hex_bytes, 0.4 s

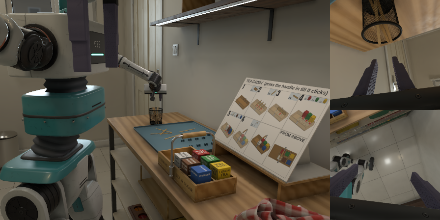R -114 15 455, 0 100 0, -11 0 -99, 128. L -51 275 1600, 1 54 84, -100 0 1, 36. Base. Camera 432, 0 21 98, 100 -1 0

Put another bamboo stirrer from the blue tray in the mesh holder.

8008008008008008000006015B25B78B7B198A6B87800800800
